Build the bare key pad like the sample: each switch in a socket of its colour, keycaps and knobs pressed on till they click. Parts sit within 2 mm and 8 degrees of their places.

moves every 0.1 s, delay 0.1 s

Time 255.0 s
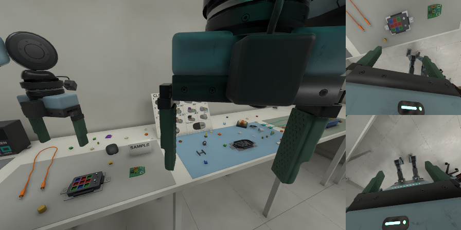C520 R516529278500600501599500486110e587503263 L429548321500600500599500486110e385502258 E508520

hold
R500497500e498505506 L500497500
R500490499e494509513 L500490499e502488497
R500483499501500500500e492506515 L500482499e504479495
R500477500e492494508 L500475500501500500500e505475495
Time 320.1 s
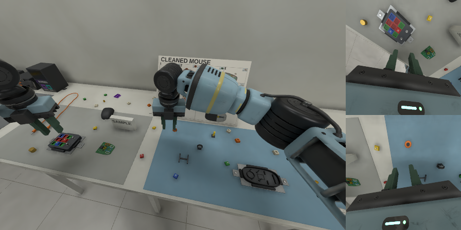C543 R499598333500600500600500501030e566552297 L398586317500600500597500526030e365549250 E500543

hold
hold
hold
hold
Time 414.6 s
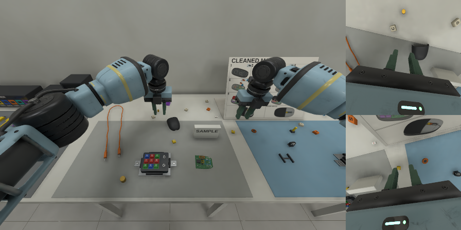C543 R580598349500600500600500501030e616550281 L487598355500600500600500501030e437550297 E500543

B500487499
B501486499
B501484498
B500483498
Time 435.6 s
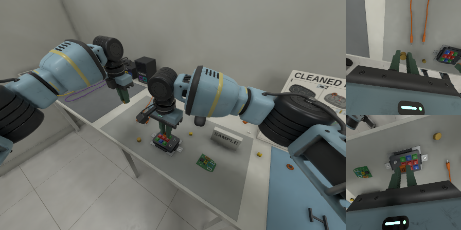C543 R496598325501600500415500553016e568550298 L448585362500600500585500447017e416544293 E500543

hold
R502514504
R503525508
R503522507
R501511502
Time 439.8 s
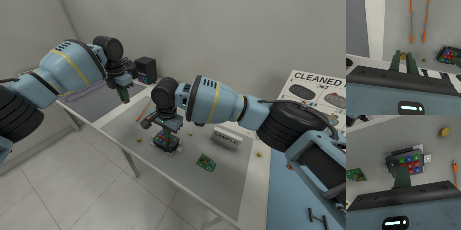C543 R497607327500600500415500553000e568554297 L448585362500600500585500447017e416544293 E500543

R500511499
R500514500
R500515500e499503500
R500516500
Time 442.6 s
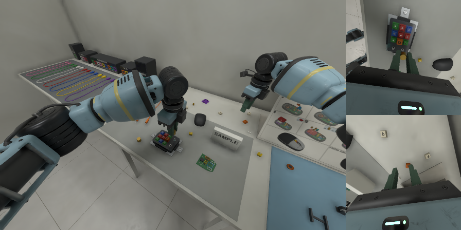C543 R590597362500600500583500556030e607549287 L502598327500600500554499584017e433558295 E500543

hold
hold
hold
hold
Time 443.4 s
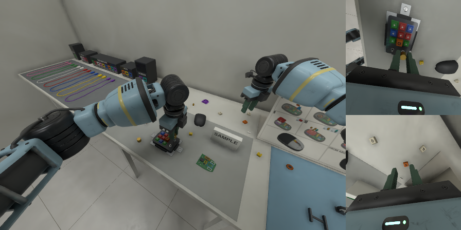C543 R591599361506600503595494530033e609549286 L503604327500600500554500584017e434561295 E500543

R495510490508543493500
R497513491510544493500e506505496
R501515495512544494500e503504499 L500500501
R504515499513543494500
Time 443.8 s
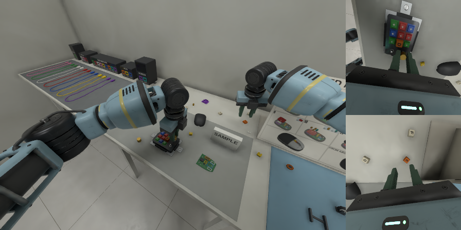C543 R589603357521597509592483466033e612551283 L503606327500600500554499584017e434563295 E500543

R506514500515543495500
R506511502516541496500
R506508502515535497500
R505506502513527497500
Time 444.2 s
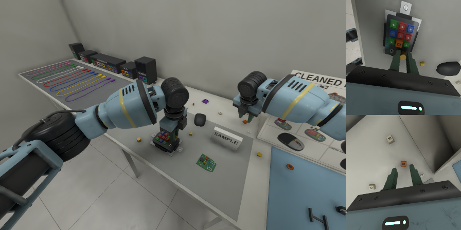C543 R592609358535593513553492415033e612555283 L503606327500600500554499584017e434563295 E500543

R505509501508516498500
R506513502
R506514502
R504512501
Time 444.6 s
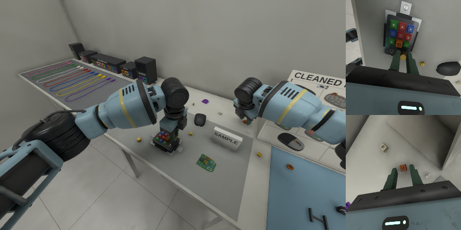C543 R594612358540590515535500406033e611558283 L503606327500600500554499584017e434563295 E500543

R502507501
R501505500
hold
hold
hold
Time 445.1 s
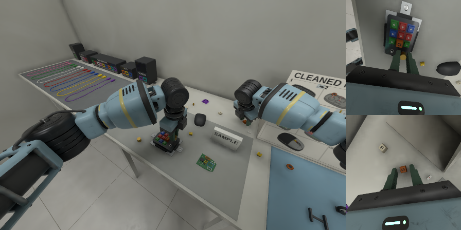C543 R595615359540590515535500406033e611559283 L503606327500600501554499584017e434563295 E500543

hold
hold
L501500501
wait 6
R501502500e501497500 L500500500500500501508
R501499500
L500500500500500501500
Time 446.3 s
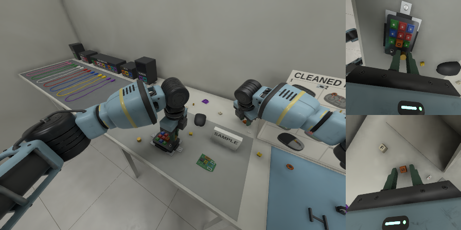C543 R595615359540590515535500406033e611559283 L504605327500600500554500584017e434563295 E500543

hold
hold
R500499501500500500497
R500499501500500500496
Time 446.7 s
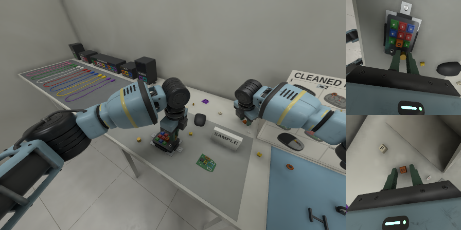C543 R595614359540590515535500406033e611558283 L503606327499600501554500584017e435562295 E500543

hold
R499500500500500500497
hold
R500500500500500500497
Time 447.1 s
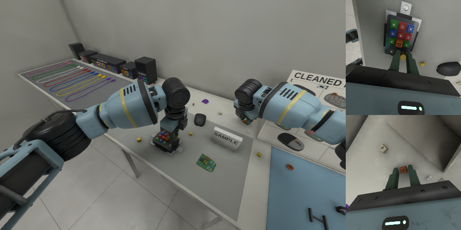C543 R595614359540590515535500406026e611558283 L503606327499600501554500584017e435562295 E500543

hold
R500500500500500500497
hold
R500500500500500500497
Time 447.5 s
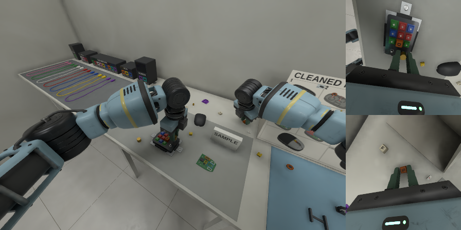C543 R595614359540590515535500406020e611558283 L503606327499600500554500584017e435562295 E500543

hold
R500500500500500500497
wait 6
L500500499
hold
hold
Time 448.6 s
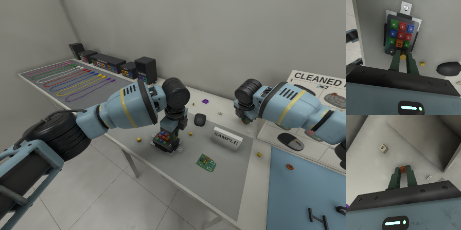C543 R595614359540590515535500406017e611558283 L503606327499600501554500584017e435562295 E500543

hold
L500500500500500500492
hold
hold
hold
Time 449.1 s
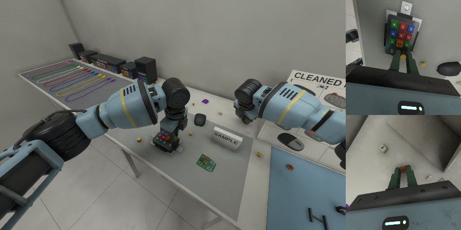C543 R595614359540590515535500406017e611558283 L503606326499600501554500584017e434562295 E500543

hold
L500500501499500499500
L500501501
L500505500
L500508500
L500506500
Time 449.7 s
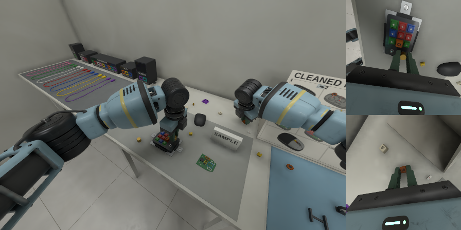C543 R595614359540590515535500406017e611558283 L504606327500600500554500584017e434563295 E500543

hold
L500501500
hold
L500500500
Le499496501
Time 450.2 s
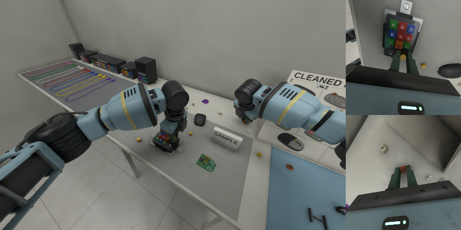C543 R595614359540590515535500406017e611558283 L503608327500600500554500584017e434564294 E500543

hold
hold
R499496500
R496493501
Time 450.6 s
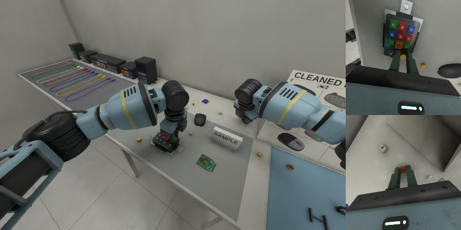C543 R595614359540590515535500406017e611558283 L503608327500600500554500584017e434563295 E500543

R487495501
R478499500
R473500500
R475501500
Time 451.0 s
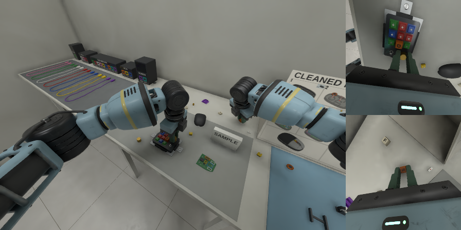C543 R588612359540590515535500406017e608558285 L503608327500600500554500584017e434563295 E500543

R485503500
R495506500
R500507500
R500506500
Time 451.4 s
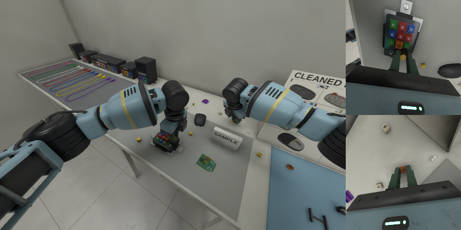C543 R583614359540590515535500406017e604559287 L504608327500600500554500584017e434563295 E500543

R500504500
hold
hold
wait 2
R500502500
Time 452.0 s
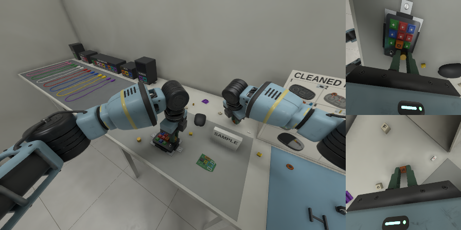C543 R583614359540590516535500406017e604560287 L503608327500600500554500584017e434563295 E500543

R500500500
Re501496500
R500499500500500501515
hold
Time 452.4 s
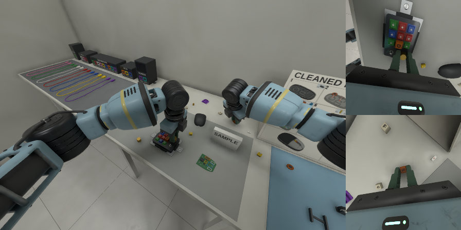C543 R583614359540590515535500406017e604559287 L503608327500600500554500584017e434563295 E500543

hold
hold
R500499500
R498495499
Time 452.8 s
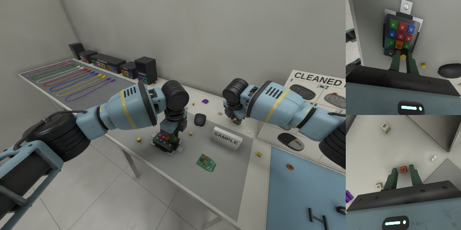C543 R583614359540591515535501406032e605559287 L503608327500600500554500584017e434563295 E500543

R495490498
R493485498
R493483498
R496487498
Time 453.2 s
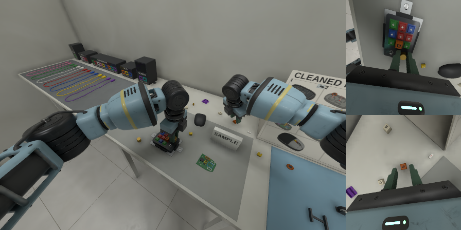C543 R580609358540591515535501406032e605557287 L503608327500600500554500584017e434563295 E500543

R499493500
R500494500
R500493501
R501492501
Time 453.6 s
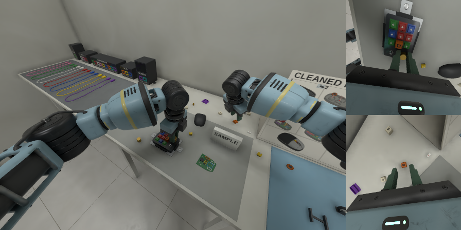C543 R580605358540591515535501406032e604556287 L503608327500600500554500584017e434563295 E500543

R501491502
R502491503
R502492503499497500497
R502493504495485500500
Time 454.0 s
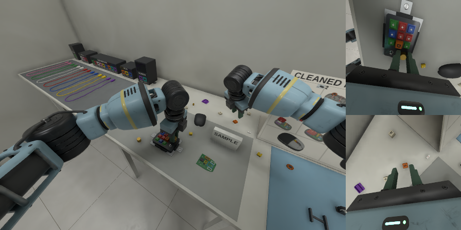C543 R580601359539591515535500406032e604554288 L503608327500600500554500584017e434563295 E500543

R503493505490472501500e505491498
R503494506488466503500e507491496
R503495506488465504500e506493497
R502498506488465506500e503496499
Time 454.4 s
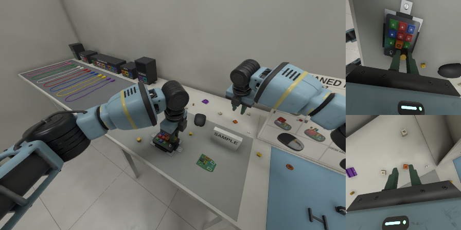C543 R582599361530594516570489430029e606551287 L503608327500600500554500584017e434563295 E500543

R502498506489466508500e501497500
R502498505489467509500e498496501
R501500504488468510500
R500500503490472510500
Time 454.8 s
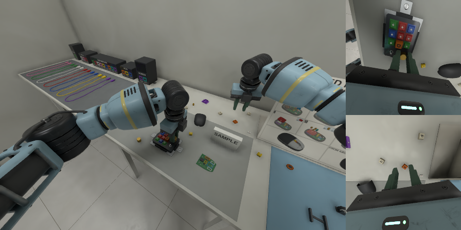C543 R583598364512599509596491475029e606549287 L503608327500600500554500584017e434563295 E500543

R499500501493479508500
R500500500496489504500
R500500500499496502500
hold
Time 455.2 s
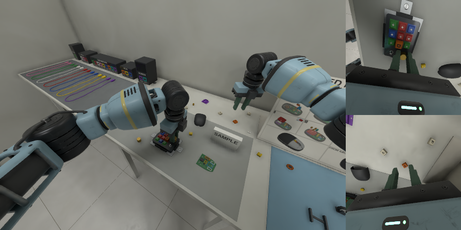C543 R582598364500600500600500501029e602549289 L503608327500600500554500584017e434563295 E500543

hold
hold
R501515494500490499500 L500500500500500500510
R501529488500480499500 L500500500500500500506
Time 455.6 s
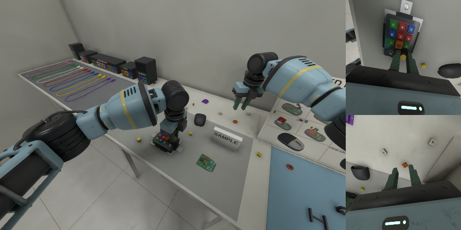C543 R582598364500600501600500503029e603549289 L503608327500600500554500584017e434563295 E500543

R501535488500477500500
R501533491500478500500
R500528495500486500500
R500521498 L500499500
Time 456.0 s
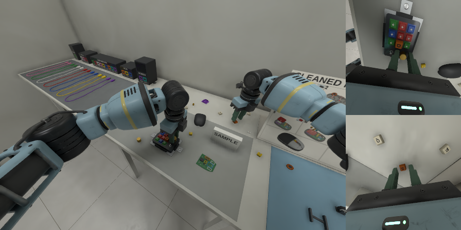C543 R583613359500600500594500535029e607556286 L503608327500600500554500584023e434563295 E500543

R500511500 L502494499
L503489498
L503491500
L501497501500500500477
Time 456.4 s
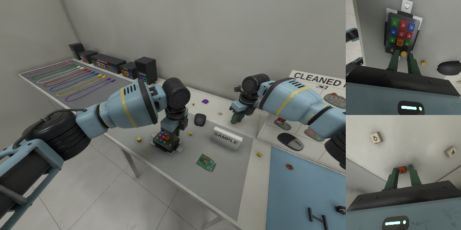C543 R583616359501600500593499537029e607558286 L504605326500600500554500584023e435562295 E500543

hold
hold
hold
hold
